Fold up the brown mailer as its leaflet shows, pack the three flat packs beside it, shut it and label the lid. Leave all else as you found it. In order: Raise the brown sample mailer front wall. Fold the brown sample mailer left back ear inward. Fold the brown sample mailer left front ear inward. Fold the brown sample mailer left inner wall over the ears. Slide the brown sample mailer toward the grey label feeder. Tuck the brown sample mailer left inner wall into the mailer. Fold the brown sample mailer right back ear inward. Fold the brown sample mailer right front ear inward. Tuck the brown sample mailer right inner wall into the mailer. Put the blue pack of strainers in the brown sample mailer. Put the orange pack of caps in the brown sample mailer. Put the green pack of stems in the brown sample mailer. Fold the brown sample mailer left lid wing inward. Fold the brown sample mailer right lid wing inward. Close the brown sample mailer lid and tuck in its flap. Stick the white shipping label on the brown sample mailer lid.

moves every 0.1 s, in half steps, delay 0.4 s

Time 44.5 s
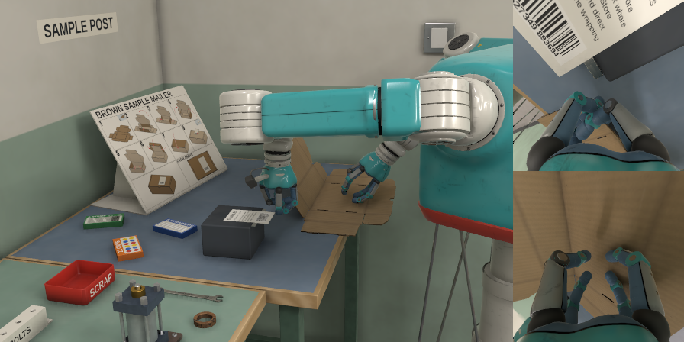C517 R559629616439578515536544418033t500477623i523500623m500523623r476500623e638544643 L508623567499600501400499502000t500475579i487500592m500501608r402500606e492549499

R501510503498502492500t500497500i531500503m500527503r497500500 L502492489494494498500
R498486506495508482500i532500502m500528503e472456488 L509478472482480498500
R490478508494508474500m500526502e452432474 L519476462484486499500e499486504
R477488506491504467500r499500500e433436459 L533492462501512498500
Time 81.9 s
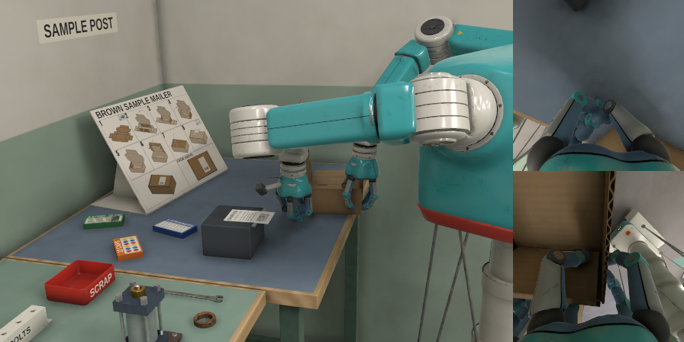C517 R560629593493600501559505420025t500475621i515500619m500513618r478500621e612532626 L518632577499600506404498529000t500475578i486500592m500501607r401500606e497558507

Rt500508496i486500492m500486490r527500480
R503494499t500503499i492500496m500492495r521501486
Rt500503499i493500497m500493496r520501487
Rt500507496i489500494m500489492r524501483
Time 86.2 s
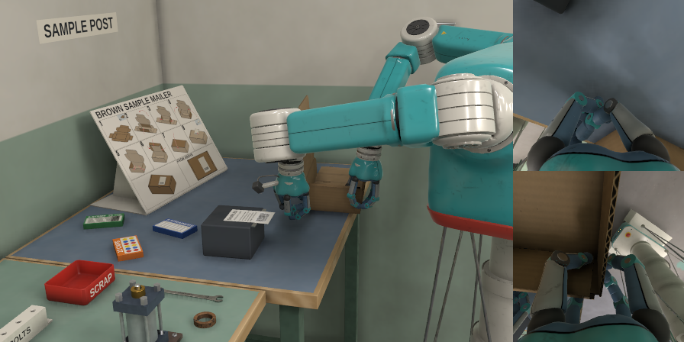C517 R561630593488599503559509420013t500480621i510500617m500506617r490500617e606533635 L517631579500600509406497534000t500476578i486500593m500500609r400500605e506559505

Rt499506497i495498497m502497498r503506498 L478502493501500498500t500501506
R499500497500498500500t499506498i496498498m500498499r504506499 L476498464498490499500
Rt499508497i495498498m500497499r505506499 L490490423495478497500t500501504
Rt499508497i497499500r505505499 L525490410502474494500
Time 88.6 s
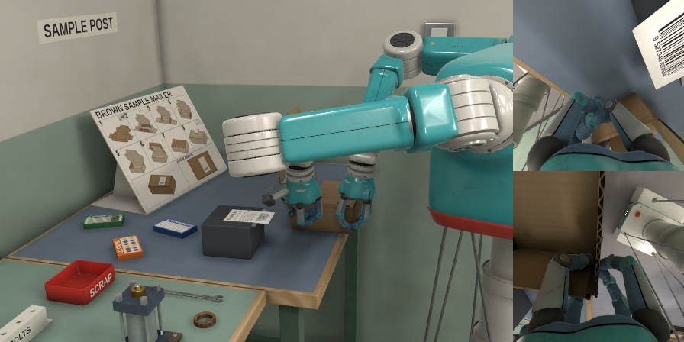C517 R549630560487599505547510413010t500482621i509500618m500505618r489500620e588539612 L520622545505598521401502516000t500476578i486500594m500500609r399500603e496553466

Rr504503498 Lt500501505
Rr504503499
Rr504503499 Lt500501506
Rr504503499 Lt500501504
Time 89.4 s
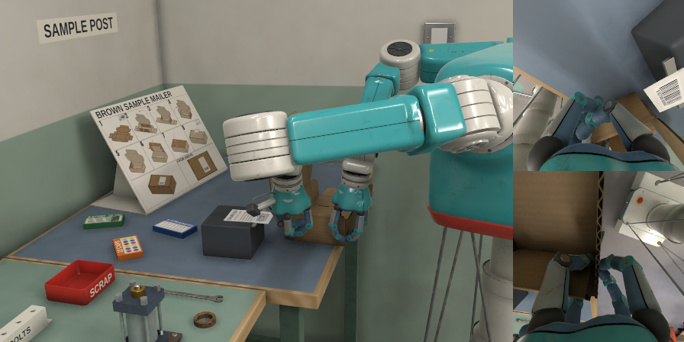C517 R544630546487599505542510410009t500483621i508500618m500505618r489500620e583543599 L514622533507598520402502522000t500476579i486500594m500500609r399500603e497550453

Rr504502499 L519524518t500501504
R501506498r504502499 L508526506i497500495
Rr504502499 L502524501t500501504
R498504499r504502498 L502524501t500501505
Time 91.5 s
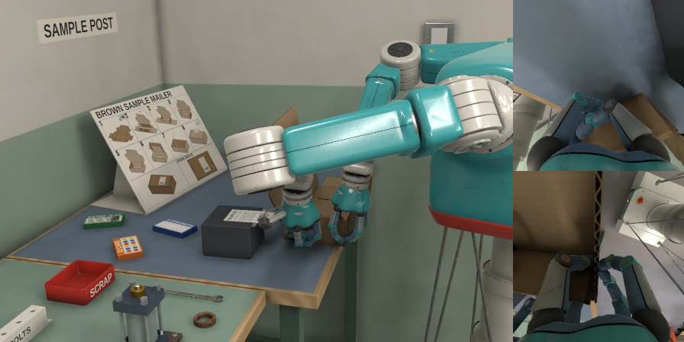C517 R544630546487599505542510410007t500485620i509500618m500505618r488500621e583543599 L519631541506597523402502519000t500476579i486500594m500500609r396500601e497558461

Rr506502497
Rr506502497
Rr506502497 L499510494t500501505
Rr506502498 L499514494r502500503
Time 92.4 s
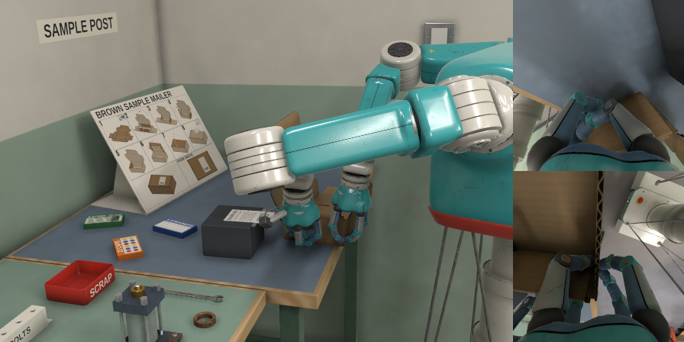C517 R544630546487599505542510410007t500485621i509500618m500505618r488500621e583543599 L519631542506597523402501519000t500476579i486500595m500500609r397500601e497558463

Rr506502498 Lt500501504r504500504
Rr506502498 Lr504500504
Rr506502498 Lr503500503
Rr506502497 Lt500501505
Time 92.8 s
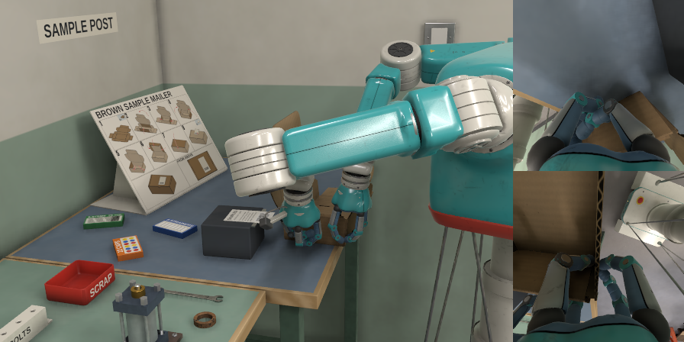C517 R544630546487599505542510410007t500484621i509500618m500505618r488500621e583543599 L520632542506597525402501519000t500476579i486500595m500500609r400500605e497559462

Rt500505497i497500498m500497498r504501498
Rt500502499i499500499m500499499r501500499 Lt500501504r505500505
Rt500499500i501500500m500501500r499500500 Lr505500505
Rt500498500i502500500m500503500r498500500
Rt500497500i503500500m500504500r497500500 Lt500501505r505500505
Rt500495501i506500501m500506501r494500501 Lr505500505
Rt500491502i510500503m500513504r489500502 Lt500501503
Rt500490502i511500504m500514504
Rt500495501i510500503m500513503 Lt500501504
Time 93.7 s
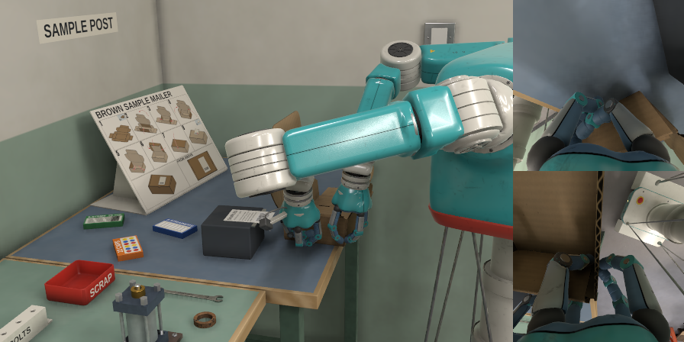C517 R544630546487599505542510410010t500483621i510500619m500506618r487500621e583543599 L520632542506596526402501519000t500476579i486500594m500500609r399500604e497559462

R500498500t500500501i507500502m500508502r496500501 Lt500501505
hold
Rm500503501 Lt500501503
Rm500502501
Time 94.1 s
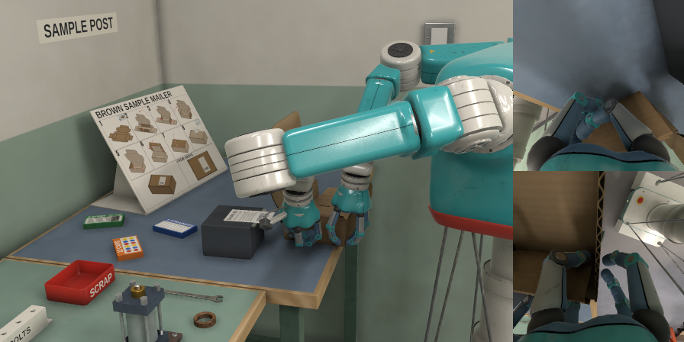C517 R544631546487599505542510410028t500475622i518500621m500517621r478500622e583543599 L520632542506596526402501520000t500476579i486500594m500500609r399500604e497559462

R500498500 Lt500501504
Lt500501505
hold
R498496499 Lt500501503
hold
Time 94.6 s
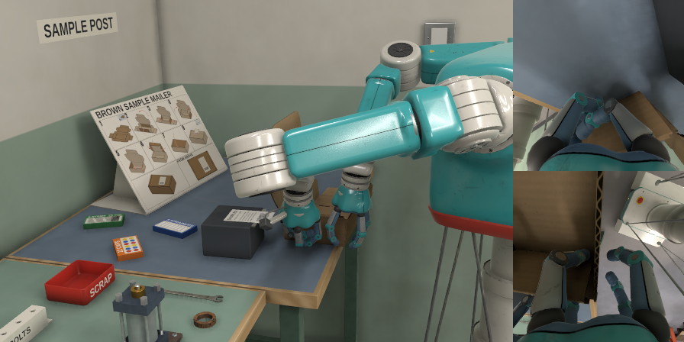C517 R544630546488599505542510410037t500475623i525500623m500525622r475500623e583543599 L520632542506596526402501520000t500476579i486500595m500500609r399500604e497559462

Lt500501504
Lt500501505
hold
Lt500501503
hold
R497500501 Lt500501504
Lt500501505
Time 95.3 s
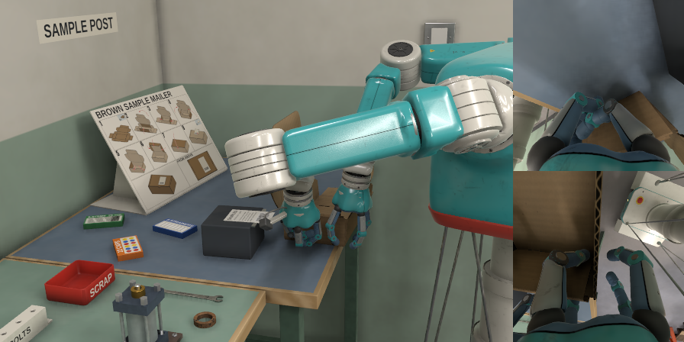C517 R544630546488599505542510410038t500475623i525500623m500526623r475500623e583543599 L520632542506596526402501520000t500476579i486500595m500500609r399500604e497559462

hold
Lt500501503
hold
Rt500501500m500499500r501500500 Lt500501505i496500491m500508492r508500507
R494494501499502497500t500506500i496500501m500495500r505500500 L498520489t500501506i496500490m500512488r509500508
R489486505497506493500 L498514489m500512488r509500508
R488482504496508492500t500506500m500495500r505500500 L500512490i496500490m500512487r509500507
R489482505496506492500t500504500i494500500m500495500r505500500 L501510491r507500506
R493488503t500502499i497500499m500498499r502500499 L500510493r506500505
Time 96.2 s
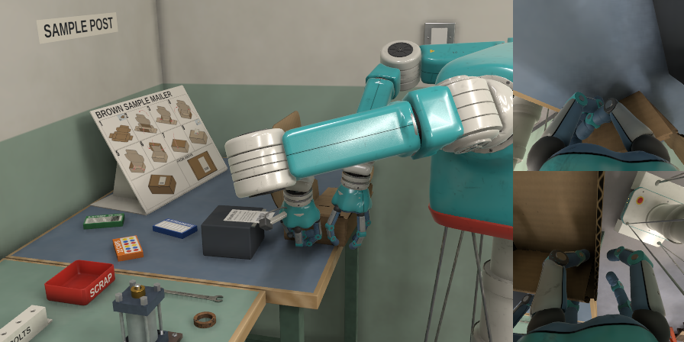C517 R544630546488599505542510410037t500475623i525500623m500526623r475500623e583543599 L520632542506596526402501520000t500476579i486500594m500500609r400500604e497559462

R497492501498502499500t500508496i486500494m500488495r512500495 L500510493i496500490r502500502
R498496499t500515492i476500487m500480489r520500489 Lr500500501
R497498501500500500500t500515492i475500485m500479488r521500488 L500508493
Rt500513492i474500484r519500488 Lr499500500
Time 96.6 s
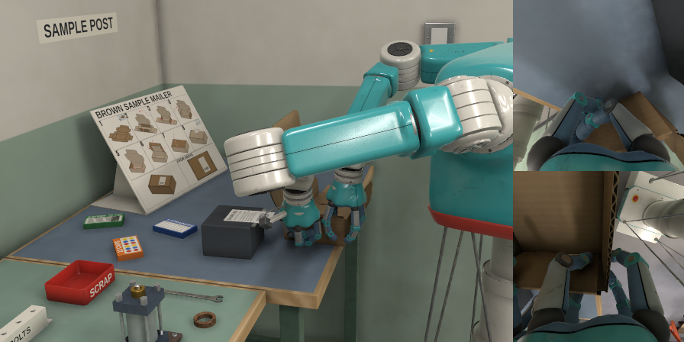C517 R542627547493600503538506408025t500482623i521500624m500520623r480500623e583543599 L519631542506597524402501519000t500475579i485500593m500501608r405500608e497558462

Rt500512493i481500489m500485491r517500490 Lr505500505
Ri485500492m500487492r515500491 Lr508500508
Ri486500493m500488493 L502508494r508500508
Rt500511494i487500493 Lr506500506
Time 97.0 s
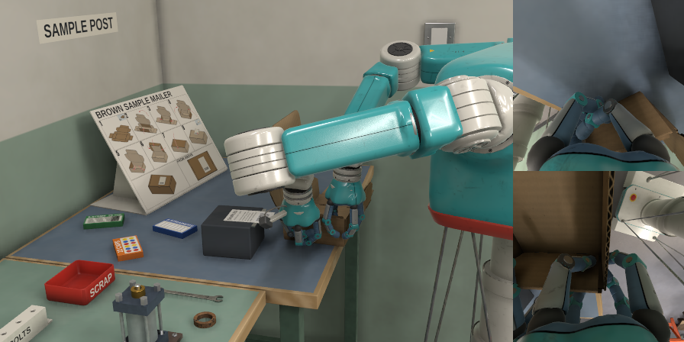C517 R542627547494600502538504407012t500487621i518500623m500512620r487500621e583543600 L519631542506597523402501519000t500475579i486500593m500501608r400500605e497558462

Rr514500492 L501508491r502500502
R497496501i488499493m499488493 L501500491r501500501
L502486494
Ri489499494m499489494r513499493 L500472493
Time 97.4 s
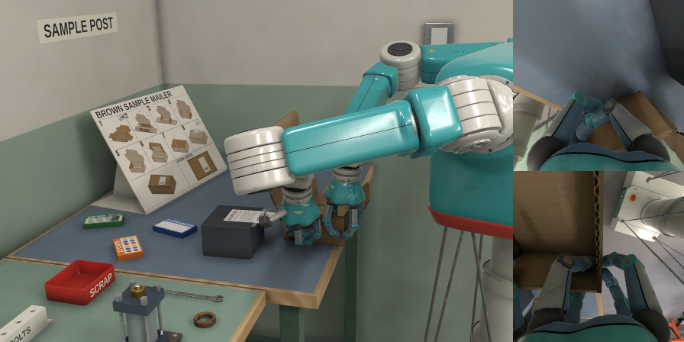C517 R542627547494600502538505407011t500487621i514500621m500511619r487500620e583543600 L519631542506597523402502519000t500475579i486500593m500501608r398500602e497558463

Rt500509495i494499497m499493496r510499495 L498462489
Rt500506497i499499500m499498499r506499497 L495462482498496503500e497470486
Ri500499501m498499499r505499497 L492468473498490503500e499470480
Ri500498501m498498499r505498497 L491482460497484505500
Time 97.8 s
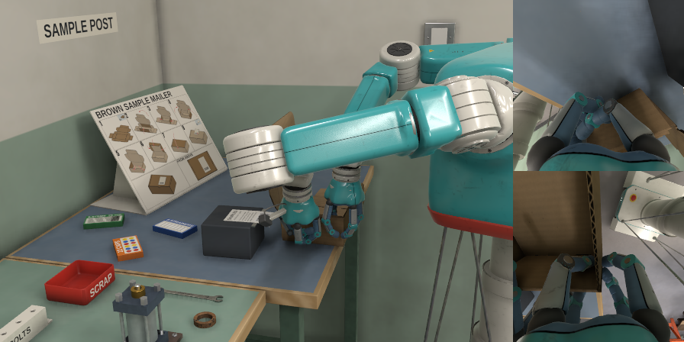C517 R541627547494600503538505407011t500486621i513500620m500511619r487500620e583543600 L519630541506597522402502519000t500475579i486500593m500501608r400500604e497557462

Ri499498500m498498499r505498497 L489498449496476509500
Ri499498500m498498499r505498498 L492518456497470512500
Ri500498500m498498499r505498498 L495540475498468513500
Ri500498500m498499499r505498498 L498538492499474512500
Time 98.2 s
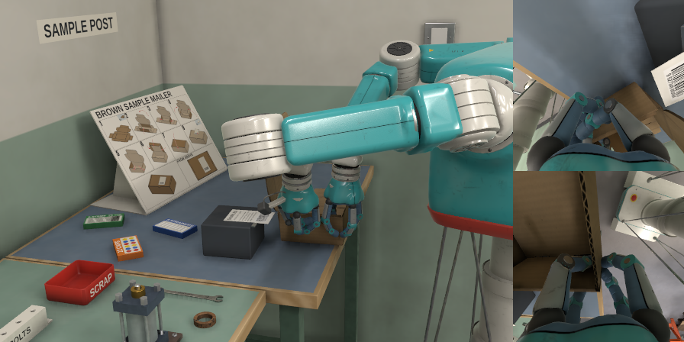C517 R541627547494600503538505408011t500486621i513500620m500510619r488500620e583543600 L518622537504598520401501515000t500475579i486500593m500501608r401500606e496551459

Ri500498500m498499500r505498498 L501520498
Ri499498499m497498499r506498497 Lr502500503
Rt499508496i497498499m497497499r508498496
Rt499509495i495497498m497495497r509498495 Lr504500504
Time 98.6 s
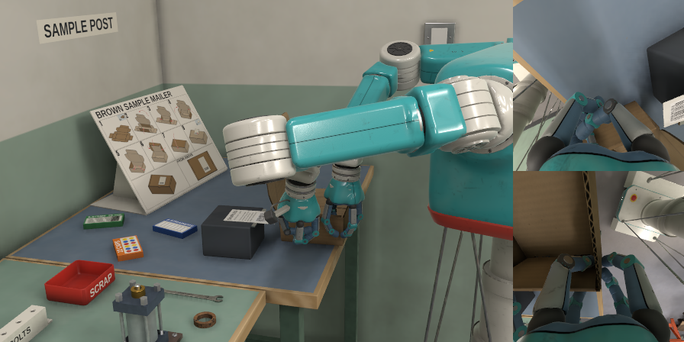C517 R541627547494600503538505408011t500486621i513500621m500511619r487500620e583543600 L516626529492598518400493495000t500475579i485500593m500501608r399500604e497553454

Ri496497498m497496497r509497495 Lr504500505
Ri496497499m497496498r508497496
R503496499i497497499m497497499r508497496 Li497500490m500511487r505500505
R504496498i497497498m497497498r509497495 Lr504500505
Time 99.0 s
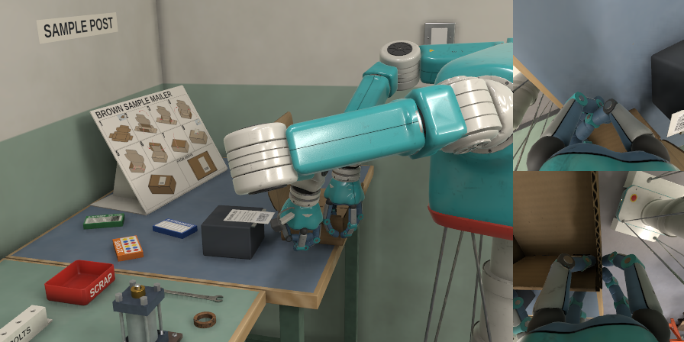C517 R541627547494600503538505408011t500486621i514500621m500511619r488500620e583543600 L516628529488597519401490490000t500475579i486500593m500501608r396500600e498555454

Rt499510494i497497498m497496498r509497495
Ri498497499m497497498r509497495
Rt499510494i498497499m497497498r509497495
Rt499511494i496496499m497495498r511497494 L499502497i497500490
R501498498t499511493i495496498m497495497r511497493 L497492491
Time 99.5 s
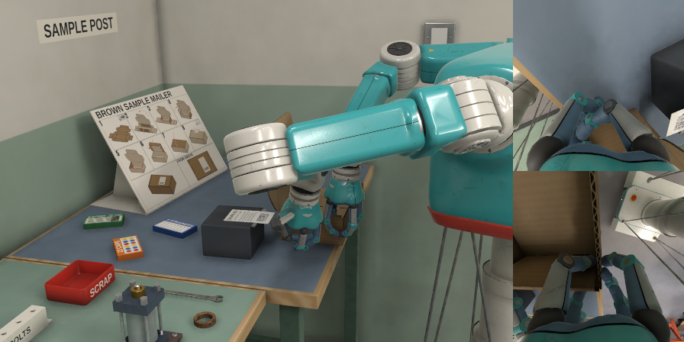C517 R541627547494600503538505408010t500486621i513500621m500510619r488500620e583543600 L516628529488597520401490490000t500475579i486500593m500501608r396500600e498555453

R504500498t499512493i495496498m496494497r512497493 L494484484
R512500493500502500500t499509495i498496499m496498499r509496495 L497488479r504500504
R518500491t499507496i500497500m496501500r507496496 L500494478497500498500r503500503
R521498490500504500500t499508495i500497500m496501500r507496496 L502502487495504494500
R518498491i499497500m496500500r507496496 L498504496493508493500
R511498495t499510494i496497498m500496498r507496496 L496504502491510492500
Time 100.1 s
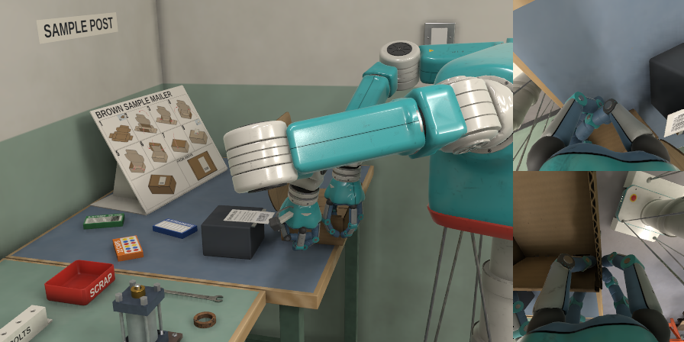C517 R542627547494600503538505408010t500487621i513500621m500510619r488500620e583543600 L515627527489598518401490489000t500475579i486500592m500501608r399500604e498553452

Rt499511494i494497497m500494497r508496496 L498504503491510492500
Rt499511494i493497497m501496498r508496496 L498504503491510492500
Rt499511494i494496497r508495495 L498502503491508492500i496500489
Rt499511494i494496498r508495496 L499500502496504495500i496500489
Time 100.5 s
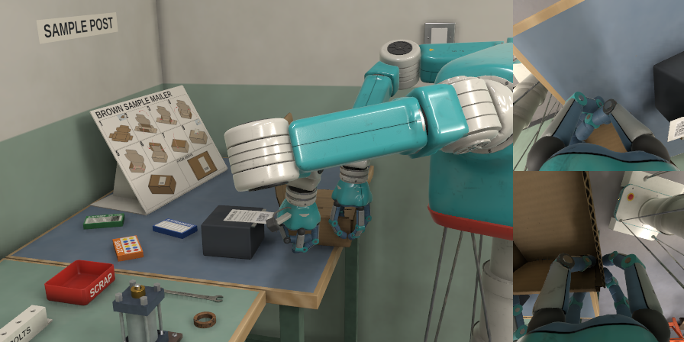C517 R545627545494600503536505407011t500486621i515500622m500511619r488500620e583542600 L515627524492598515401493492000t500475578i486500592m500501608r402500606e498552450

Rt499511494i495496498r508495496
Rt499511494i495496498r508495496
Rt499511494i495496498r508495496
Rt499511494i495496498r508495496 L498498499
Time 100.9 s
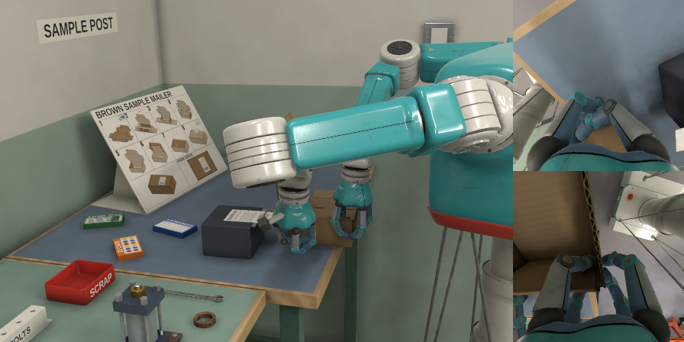C517 R546627545494600503536505407009t500486621i514500621m500509618r488500620e583542600 L514628525500600508400500500000t500475578i486500592m500501608r402500607e497552454

R501496498t499511494i495496498r508495496 L491500496501502503500
Rt499511494i496496498r508495496 L482500495499502504500i496500490e499492497
R501494498t499511494i496496498r507495496 L481500504e498494506
Rt499511494i496496498r507495496 L485498514e497498515
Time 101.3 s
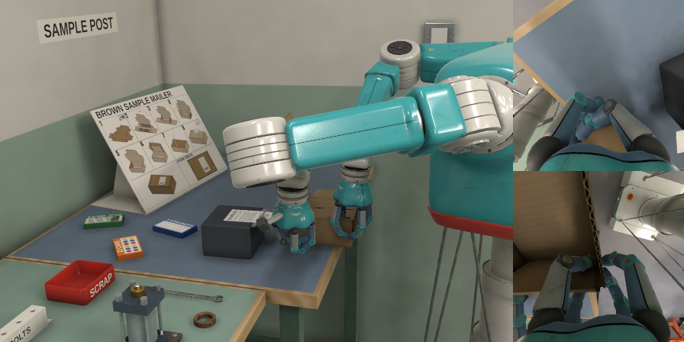C517 R546627545494600503536505407009t500486621i514500621m500509618r488500620e583542600 L514629525500600508400500500000t500475578i486500592m500501608r402500607e497552454

Rt499511494i496496498r507495496e497492493 L494498520
Rt499511494i496496498r507495496 L500496522
R501496498t499511494i496496499m500496498r507494497 L506496519
Rt499511494i496496499r507494497 L510496514
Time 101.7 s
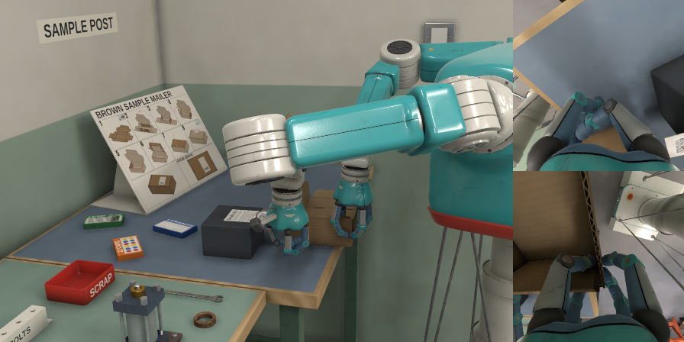C517 R546627545494600503536505407009t500486621i514500621m500509618r488500620e583542600 L510629525499600508400499501000t500475578i486500592m500501608r402500607e497551454

Rt499511494i496496499r507494497 L512498508
R500498500t499511494i496496498r507494496 L512498501
Rt499511494i496497498r507494496 L513498499r502500501
R497496501t499511494i495497498m500496497r507494496 L513498499
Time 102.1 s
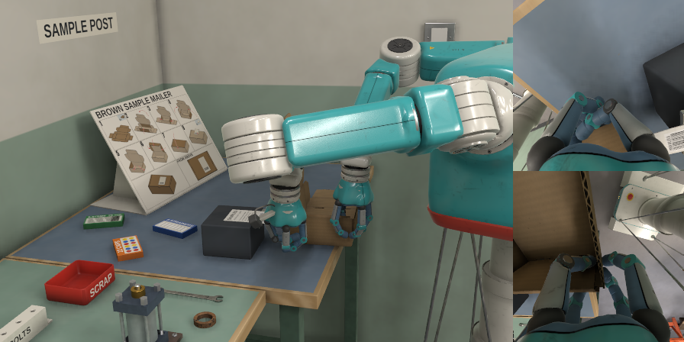C517 R546627545494600503536505407009t500486621i515500621m500509618r488500620e583541599 L510629530499600508400499501000t500475579i486500592m500501608r402500607e497552458

Rt499512493i493497497m500494496r509494495 L511498498r503500502
Rt499513492i491496496m500492494r510494494 L511498498r503500502
Rt499514492i490496495m500491494r511494494 Lr501500500
Rt499513492i490496495r511494494 Lr498500499
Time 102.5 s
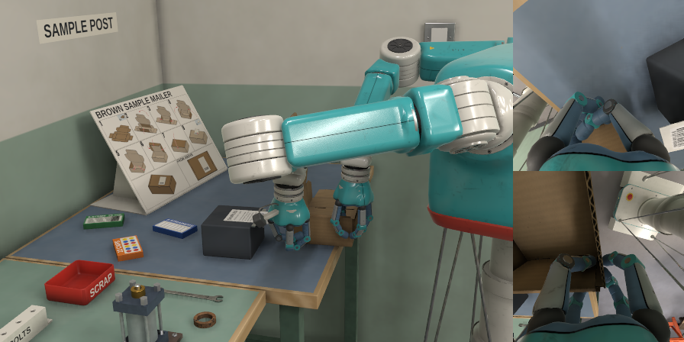C517 R546627545494600503536504407009t500486621i515500622m500509618r488500620e583541599 L512629530498600508400498500000t500475579i486500592m500501608r402500607e496553459

Rt499513492i490496495m499491494r512493493 Lr495500496
Rt499512493i491496496r512493494 Lr495500496
R497496501502500501500t499513493i491496496m499490494r512493494 Lr496500496
Rt499518488i487496493m499486490r516493490 Li496500491m500509490r499500499
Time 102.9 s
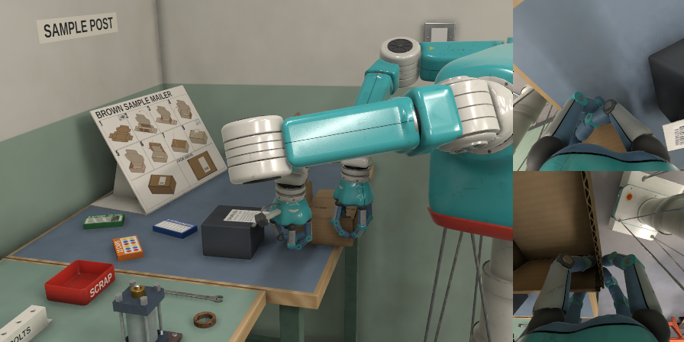C517 R546627545495600502536504407009t500486621i514500621m500509618r489500620e583541599 L513629530498600508400498499000t500475578i486500592m500501608r405500609e496553459

Rt499521485i481496489m499481486r521494485 Li496500491r502500501
Rt499522484i481496488m499480485r522494484 Lt500501506m500509491r502500502
Rt499521485i482496489m499481485r522494484 Lr503500503
Rt499520486i485496490m499481485r522494484 Lt500501506r504500503
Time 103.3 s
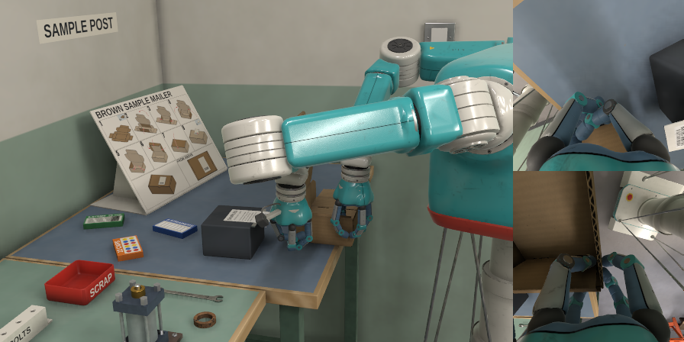C517 R546627545494600503535505407009t500486621i513500621m500509618r489500620e583541599 L513629530499600508400499499000t500475578i486500592m500501608r399500604e496553459

Rt499520486i485496491m499481485r522494484 Lr503500503
Rt499520486i486495492m499482486r522494485 L504498498i496500491r503500502
Rt499521486i486495492m499482486r522493485 L501498498r502500502
R497496501t499521486i487495492m498482486r521493485 L498500499
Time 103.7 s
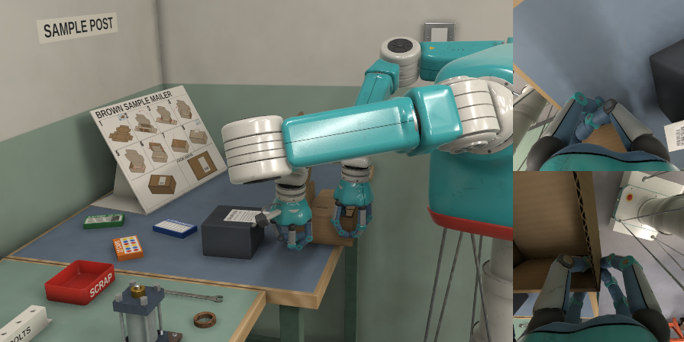C517 R546627545494600503535505407007t500487621i510500620m500507617r489500619e583541599 L513629530498600508400499499000t500475579i486500592m500501608r401500605e496553459

R500496500t499521485i487495492m498482486r521493484 L495498497r501500501
Rt499521485i487495492m498483486r521493484 L492498494r499500499
R501498498t499521485i488495493m498483486r522493484 L490498490i496500491
Rt499521485i488495493m498483486r522493484 L491498489
